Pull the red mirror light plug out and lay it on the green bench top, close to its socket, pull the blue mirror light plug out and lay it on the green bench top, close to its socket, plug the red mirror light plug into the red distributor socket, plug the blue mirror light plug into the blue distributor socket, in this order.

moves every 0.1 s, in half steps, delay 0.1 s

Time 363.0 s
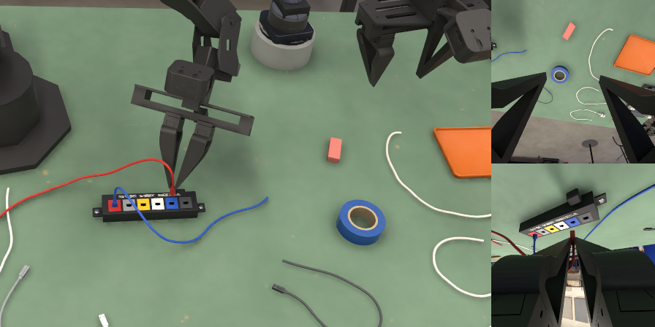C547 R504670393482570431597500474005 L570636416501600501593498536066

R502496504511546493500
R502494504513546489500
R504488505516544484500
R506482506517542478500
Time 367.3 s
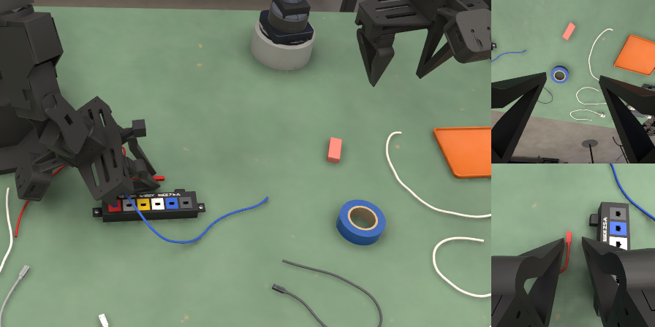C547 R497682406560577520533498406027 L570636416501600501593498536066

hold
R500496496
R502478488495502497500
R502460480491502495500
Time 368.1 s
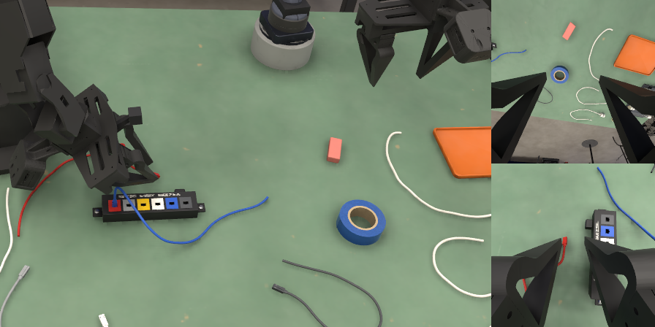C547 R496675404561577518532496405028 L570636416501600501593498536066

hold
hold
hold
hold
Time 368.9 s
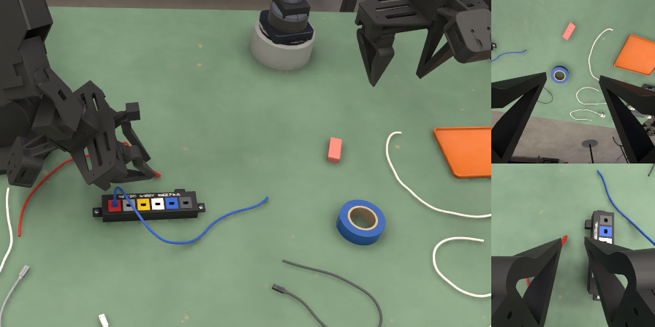C547 R495675404561577518533496406028 L570636416501600501593498536066

hold
R509472489491490504484
R510456487484480512500
R508450486480470519500
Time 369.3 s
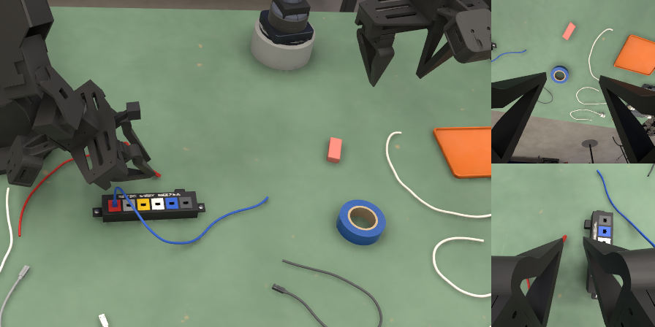C547 R495673404559579518534496406020 L570636416501600501593498536066

R504458489478464522500
R497474489481462526500
R494484490482464529500
R495488488482464529500
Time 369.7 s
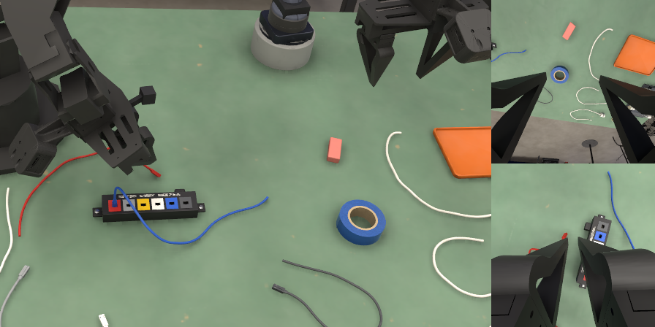C547 R494668403541589520553494416012 L570636416501600501593498536066

R495488488480466528500
R498486487477464524500
R498486487476466523500
R498488487476466523500
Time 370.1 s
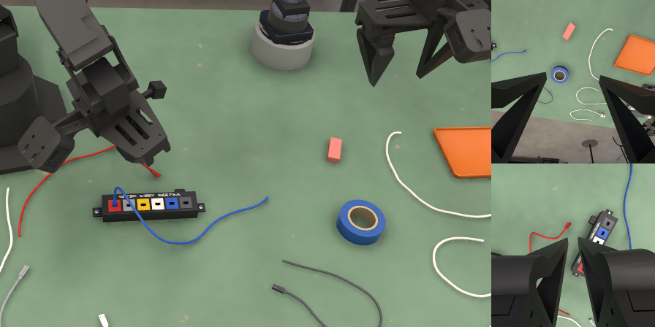C547 R493668402525595517567496426012 L570636416501600501593498536066

R497488489475466520500
R497488489475466520500
R497486489474466517500
R500480488471466516500
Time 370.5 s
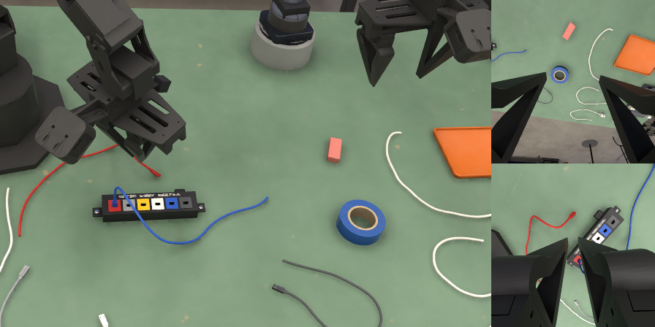C547 R491667401510599508580497440012 L570636416501600501593498536066

R501476489468466512500
R499478490467466509500
R495484493467466509500
R492490493468466512500
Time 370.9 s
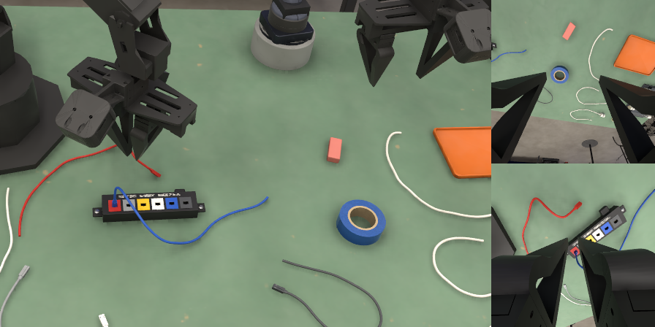C547 R490666400501600493590496457012 L570636416501600501593498536066

R489494496468468512500
R490494494469468510500
R492494493468466507500
R492494493467466506500
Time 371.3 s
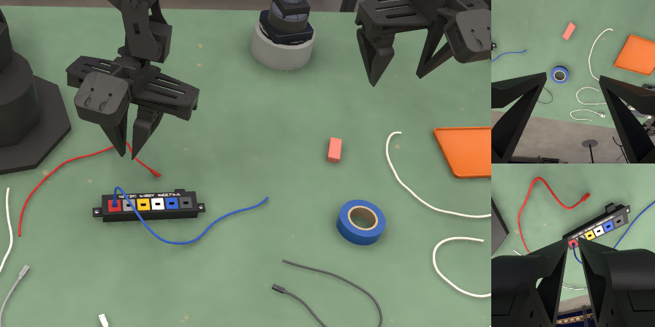C547 R488665399497597474597497477012 L570636416501600501593498536066

R492494493466466504500
R495496493467466502500
R495498493467466502500
R496502491467466502500
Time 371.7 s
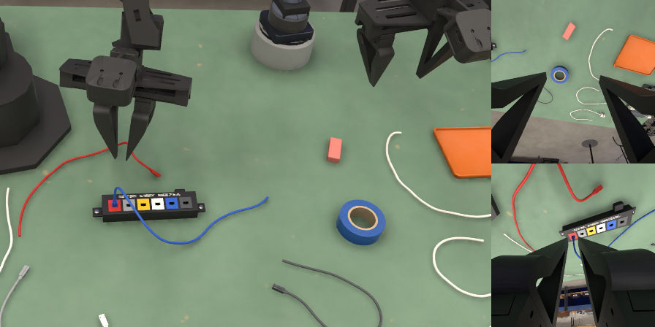C547 R487666399500590457600498495012 L570636416501600501593498536066

R496508491466466499500
R498526487468466500500
R500544484469468501500
R501542487479474504500
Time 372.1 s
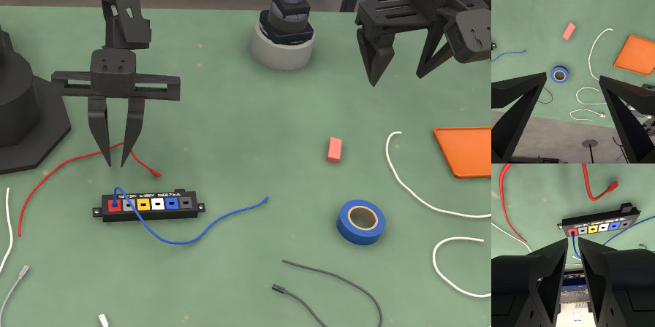C547 R486669397508581442599499512012 L570636416501600501593498536066

hold
hold
R503502499497496501500
hold
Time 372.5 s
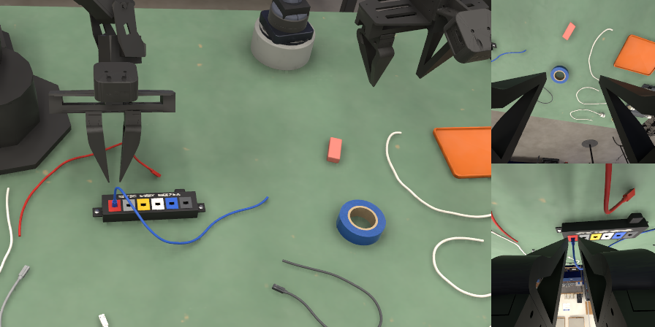C547 R486673396510578439598501519012 L570636416501600501593498536066

hold
R500500500
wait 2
R502504488489498499500
R503508474479498497500
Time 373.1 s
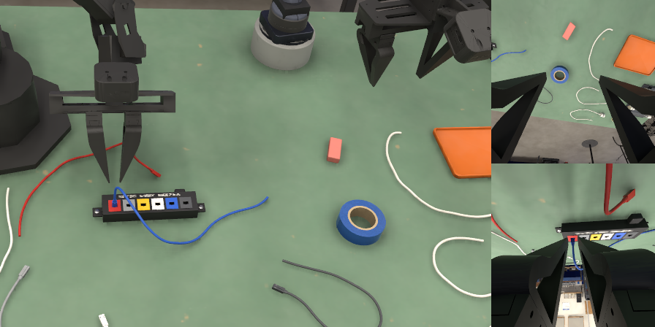C547 R486673396511578439598501519012 L570636416501600501593498536066

R503510470476498498500
R501508473478498499500
R501508478484498500500
R501508482488498500500
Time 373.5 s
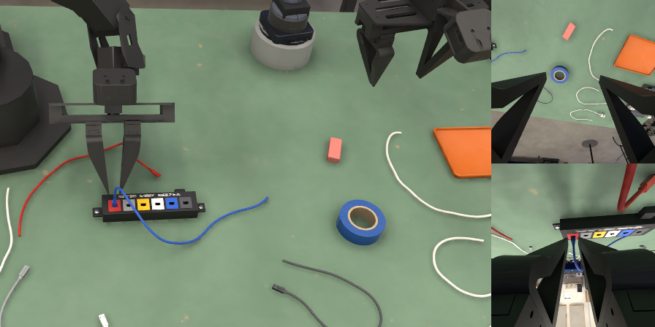C547 R486674392511571431598501517012 L570636416501600501593498536066

hold
R499502493496498500500
hold
hold
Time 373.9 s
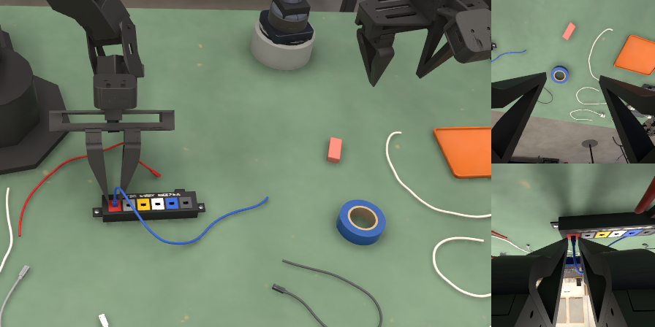C547 R486675390512568427598502518012 L570636416501600501593498536066

hold
R498500499
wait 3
R501498498
R503496499498500499488
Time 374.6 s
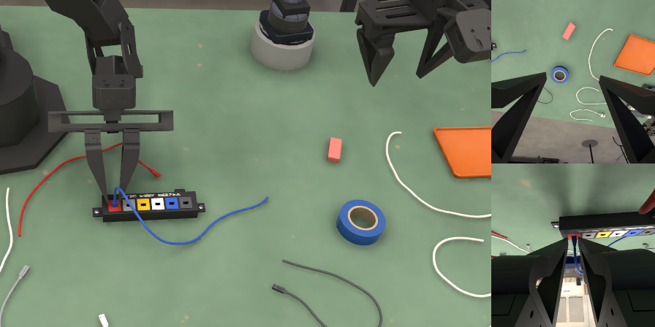C547 R486675390512568427598502518012 L570636416501600501593498536066

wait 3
R501496498
R508488498498502496500
R515480497498500492500
R515476497
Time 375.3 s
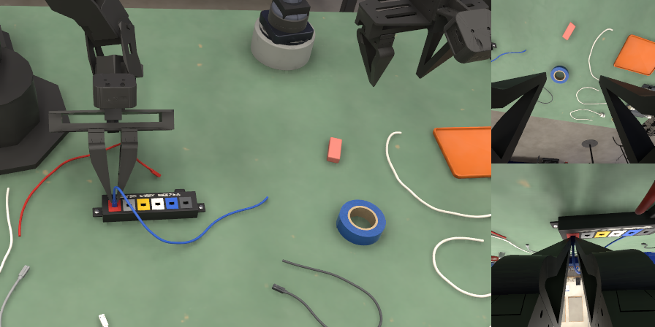C547 R486675390513567427598501519005 L570636416501600501593498536066

R515474497
R515474497498500492500
R514474499
R513472501
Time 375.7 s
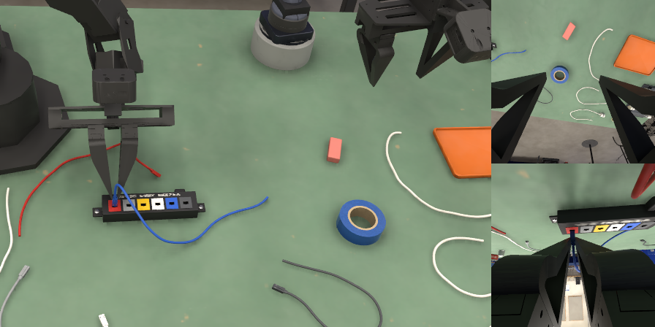C547 R487673390514567427598500519005 L570636416501600501593498536066

R508472502500502496500
R508476502
hold
R511486501500500496500
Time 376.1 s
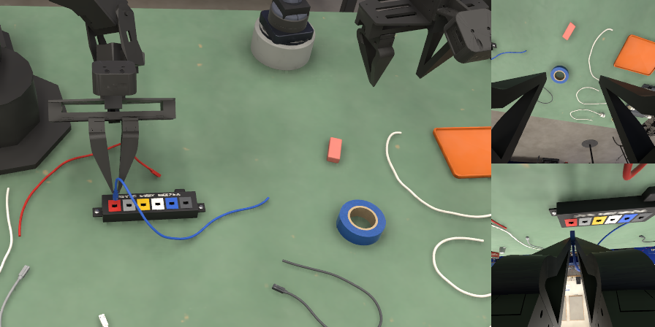C547 R487670390513567427598500518005 L570636416501600501593498536066

hold
hold
hold
R510492494510510499500
R511496488520520502500
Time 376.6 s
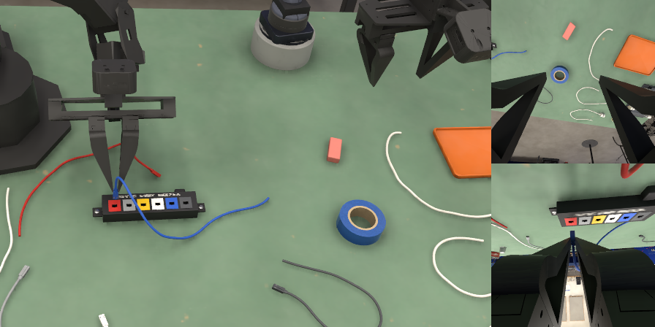C547 R487670390513567427598500518005 L570636416501600501593498536066

R512498484529530502500
R512498484531534502500
R511498485531536502500
R512496486532536500500
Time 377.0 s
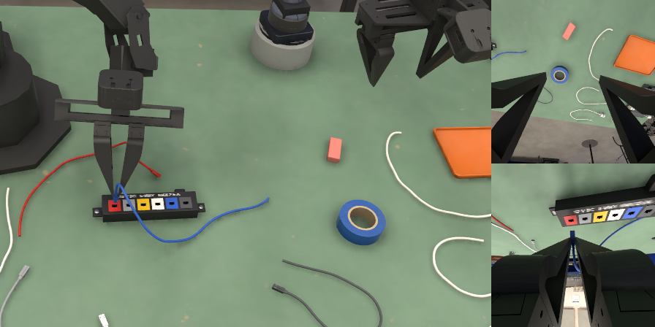C547 R487670388502576435600503506005 L570636416501600501593498536066

R512496486533536498500
R511496485533536498500
R511496485534536496500
R512496484534536496500
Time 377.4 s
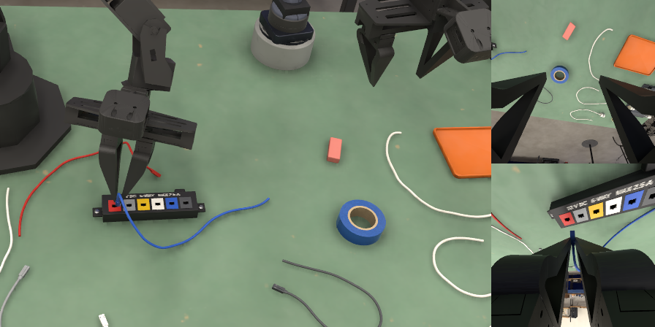C547 R488671386489587451599505488005 L570636416501600501593498536066

R512496484535536495500
R512496484533536494500
R512496484534536492500
R512496484533534491500
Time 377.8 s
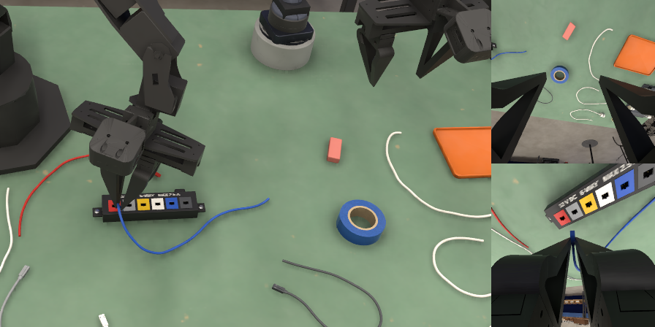C547 R488671384482595475595509469005 L570636416501600501593498536066

R512496484534534489500
R512496484535534487500
R512496484533534486500
R512494484534532485500
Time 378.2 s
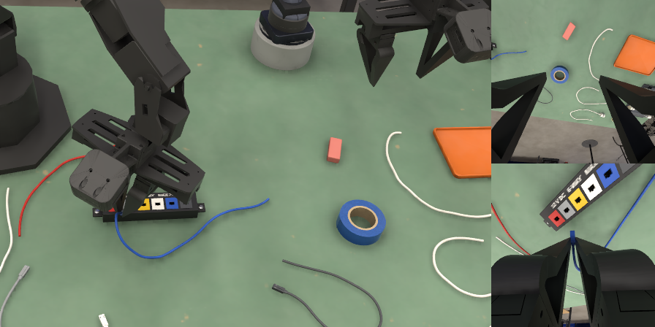C547 R489672382484599497588513455005 L570636416501600501593498536066

R512494484532532484500
R512496484533532482500
R513496482531532481500
R511496481531532478500
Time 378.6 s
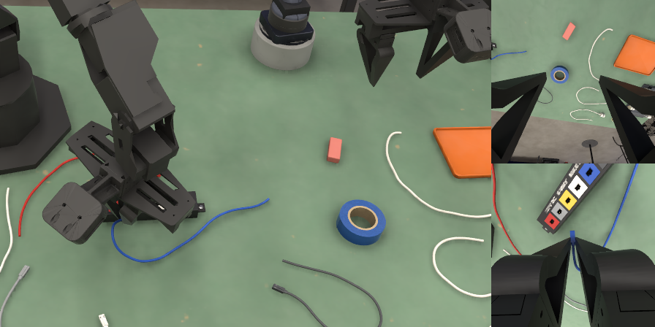C547 R489672381491598516581516444005 L570636416501600501593498536066

R510498483529532477500
R510498483529530477500
R510500483528530475500
R511504485528530475500
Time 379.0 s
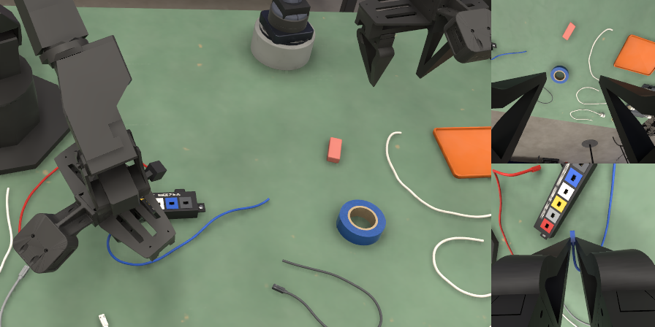C547 R490673379506594534573519434005 L570636416501600501593498536066

R509508489527530472500
R508514491526530474500
R505524496523526476500
R503534499518522480500
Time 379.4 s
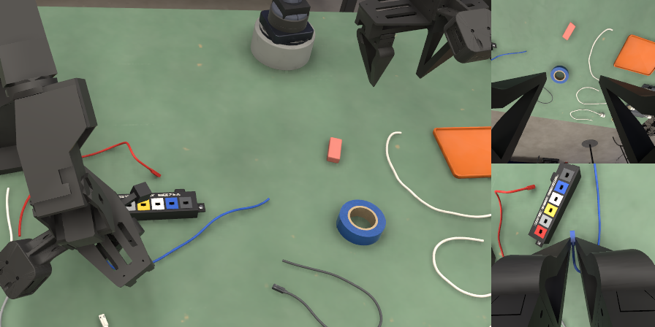C547 R491675377525585546565520427005 L570636416501600501593498536066

R502532501511514485500
R503526499
R501516498
R500510500500502500500
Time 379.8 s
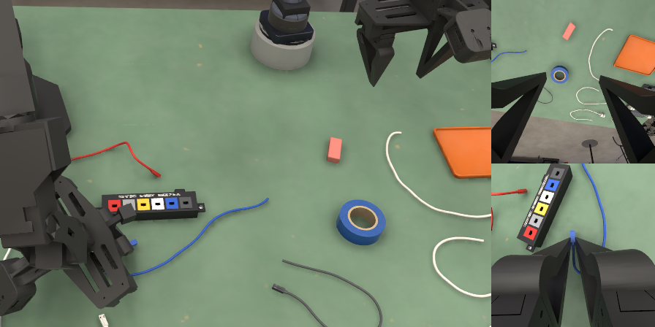C547 R491681377537579550560521423005 L570636416501600501593498536066

hold
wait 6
R501502498
R501500498498502499523
hold
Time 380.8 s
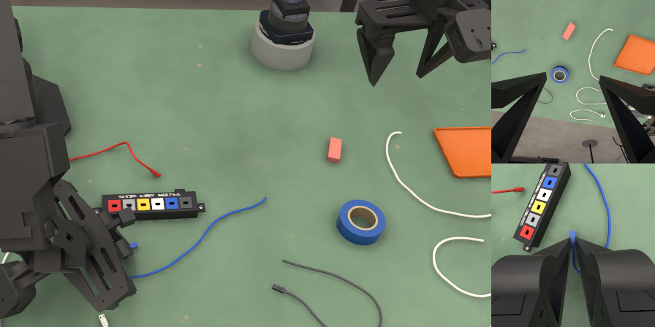C547 R491681377537579550560521423005 L570636416501600501593498536066

R502500497
R508502491494502499500
hold
hold
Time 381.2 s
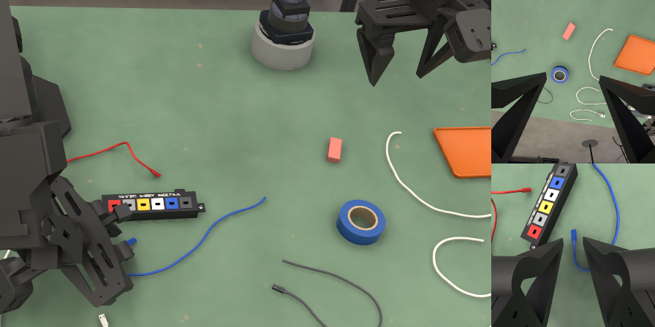C547 R490681379536578552561523424025 L570636416501600501593498536066

R513500482
R512480475489504496500
R513460466485504494500
R509446464
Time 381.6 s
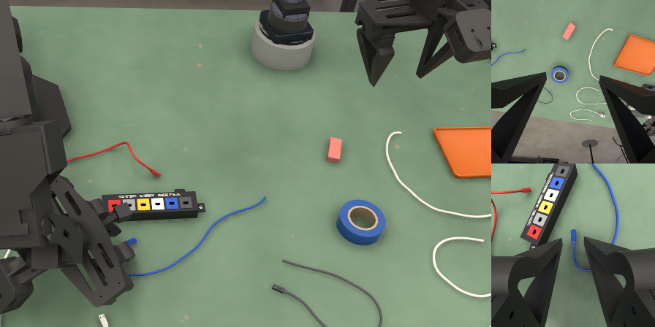C547 R490681378536578551560522423028 L570636416501600501593498536066

R503440470489502496500
R498452478
hold
hold
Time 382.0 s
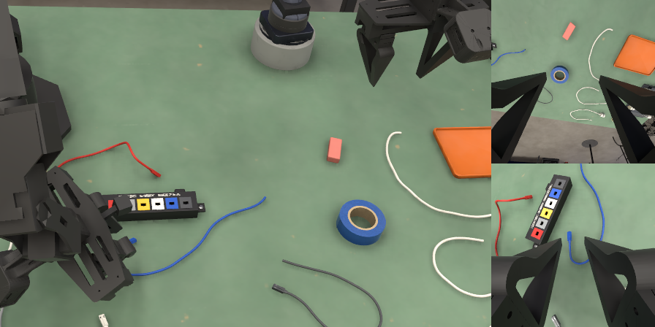C547 R490674375537579548560519422028 L570636416501600501593498536066

hold
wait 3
R508478509483508502496
R513476530473514508500
R516476553465518513500
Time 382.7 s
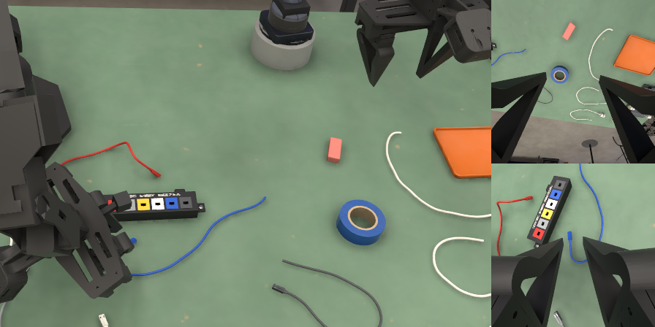C547 R490673376538581545557517420024 L570636416501600501593498536066

R516480562463516513500
R512484564460516514500
R512486564458514513500
R511488566456514512500
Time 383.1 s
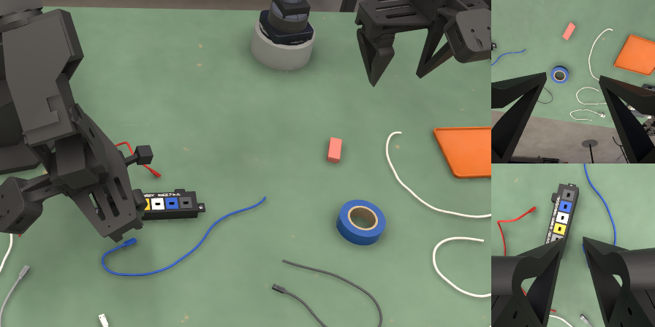C547 R492671386533591524547506412024 L570636416501600501593498536066

R513490567457512510500
R514490565457510510500
R515492563458506513500
R511502561459502516500
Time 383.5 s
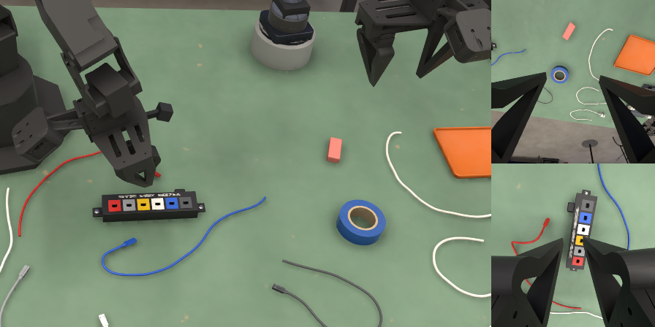C547 R494670397526597501538491408024 L570636416501600501593498536066

R507514557460500519500
R507526541463498513500
R507536525469494510500
R504530509
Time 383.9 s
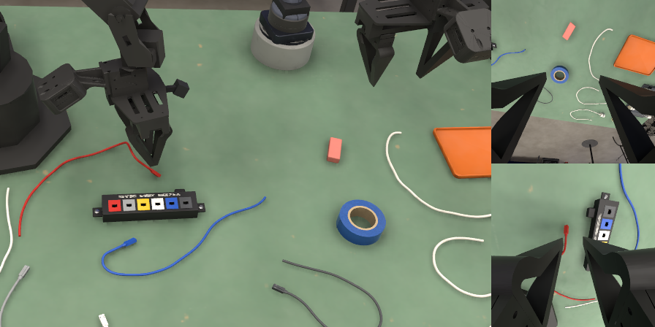C547 R495674407516596479535474410024 L570636416501600501593498536066

R503518502489494503500
hold
hold
hold
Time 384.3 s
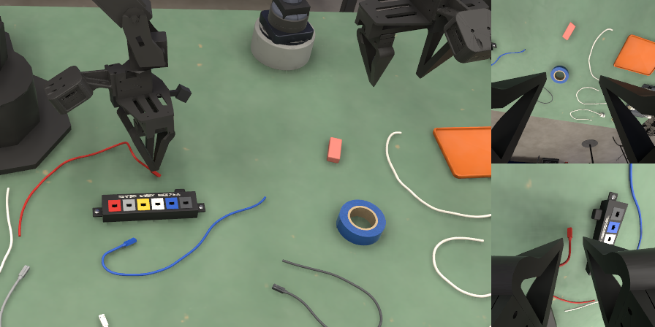C547 R495676407515596475537471412024 L570636416501600501593498536066

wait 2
R503508502502502497493
R505514503504506493500
R503518502504506493500
R503518499
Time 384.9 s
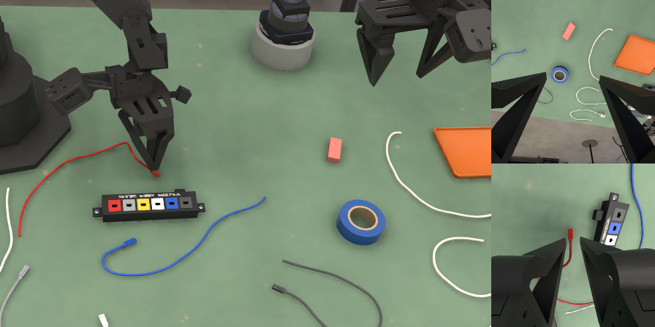C547 R496678407516596476535471411017 L570636416501600501593498536066

R501514498
hold
hold
hold
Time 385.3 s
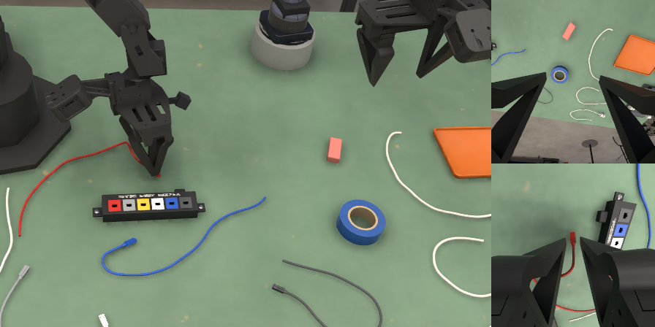C547 R496680407517596476534472410017 L570636416501600501593498536066

hold
hold
hold
R501500498499500497483
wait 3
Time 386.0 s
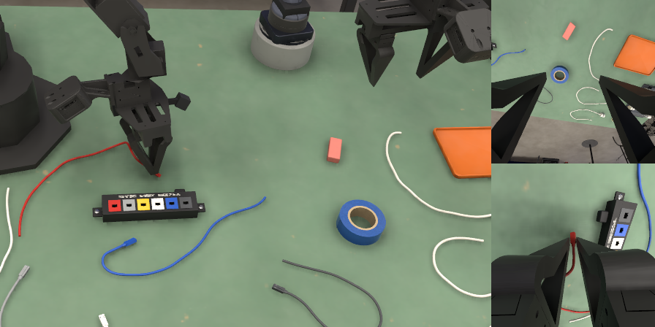C547 R496680407517596476534471410006 L570636416501600501593498536066

hold
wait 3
R506472494498488503500
R511448488496474507500
R513436482494464510500
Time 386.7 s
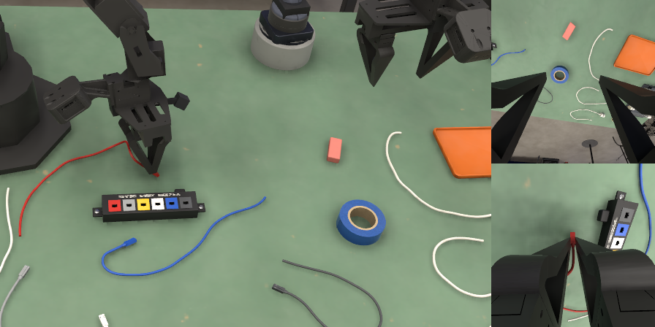C547 R495678407515596476541472413005 L570636416501600501593498536066

R511440481495466513500
R504460481495472513500
R502474485495478513500
R502484485496480511500
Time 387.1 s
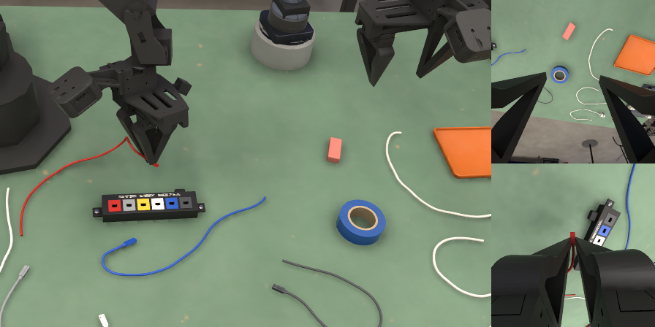C547 R495672405511597476558475423005 L570636416501600501593498536066

R502488485495480513500
R500488479494476515500
R499486477492470518500
R498484476489464519500
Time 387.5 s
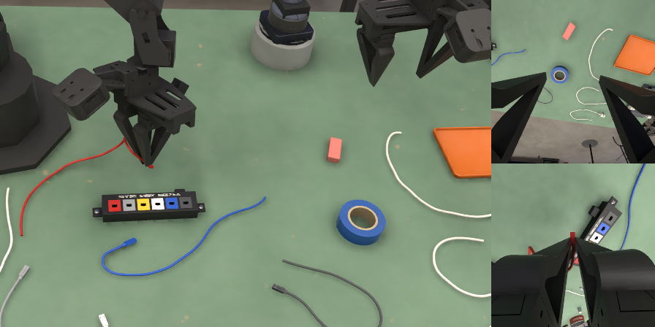C547 R494671403505597475570479432005 L570636416501600501593498536066

R498482476486462520500
R493484475485462519500
R488486477485462519500
R491482479481460517500
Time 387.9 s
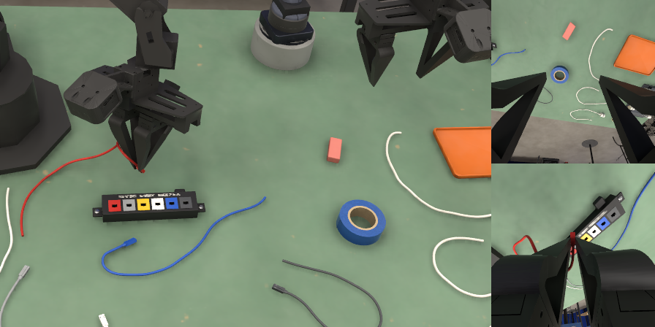C547 R492670399499595468587485453005 L570636416501600501593498536066

R492478477480460514500
R494478478480460511500
R493482475478460511500
R492486477478460511500
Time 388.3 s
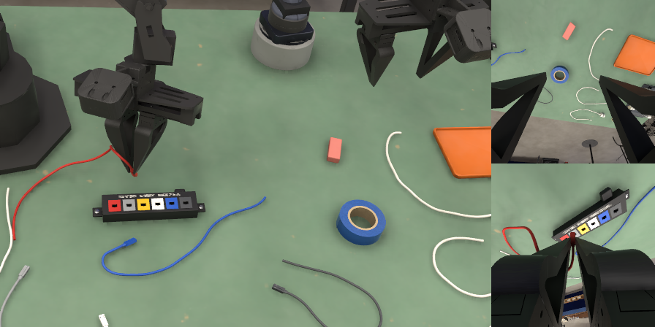C547 R490668396499592460595489472005 L570636416501600501593498536066

R492490477476460510500
R491490479474460509500
R493492480474460509500
R493498480474460506500
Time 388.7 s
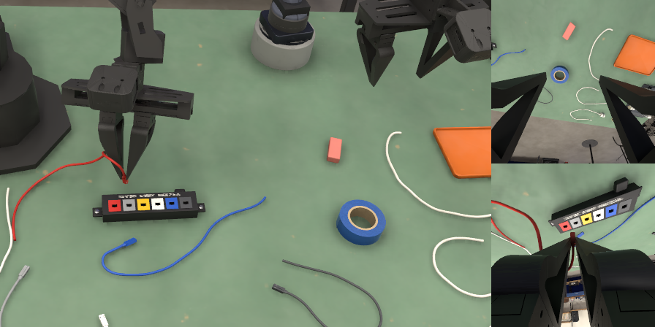C547 R488667392502586449600494494005 L570636416501600501593498536066

R494506483476460505500
R495522488481466505500
R498532495484474507500
R499530497
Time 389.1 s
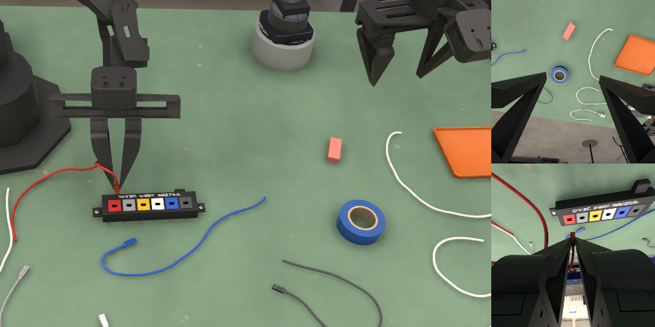C547 R487669389510579440599498514005 L570636416501600501593498536066

hold
hold
hold
hold
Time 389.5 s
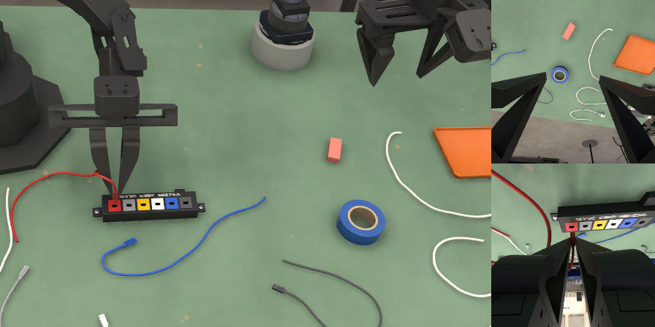C547 R487672389511578438598501519005 L570636416501600501593498536066

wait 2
R502504501
R502508501
R502508501
R502508501
hold
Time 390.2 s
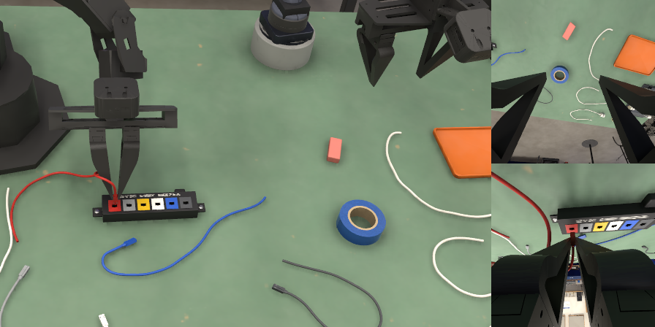C547 R487673389511578438598501518005 L570636416501600501593498536066

hold
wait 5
R502502501
R499504502
R499506502
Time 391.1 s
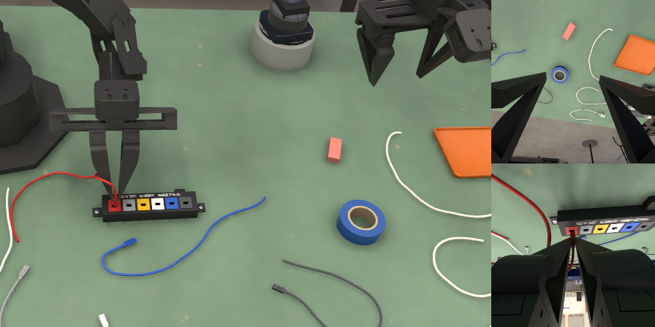C547 R487674389511578438598501519005 L570636416501600501593498536066

R499506502499498502500
R499508502
hold
R498506503
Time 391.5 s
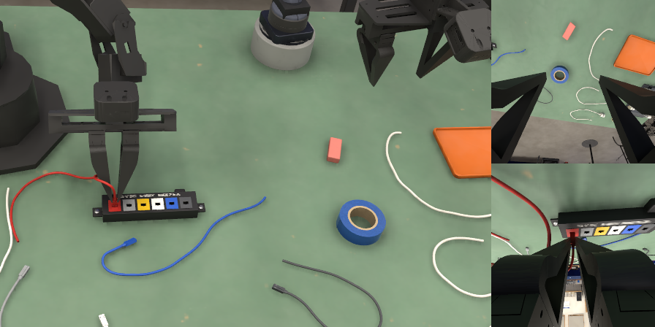C547 R486674389511577438598502519005 L570636416501600501593498536066

hold
hold
hold
hold
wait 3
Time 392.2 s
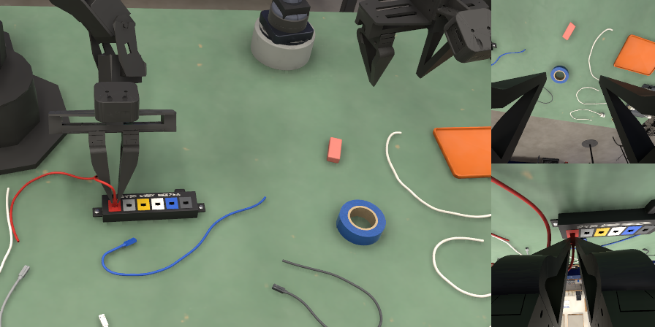C547 R487675389511577437598502519005 L570636416501600501593498536066

R495506504499500502500
R495508504
R496510507501498503500
R494510506
R494512506
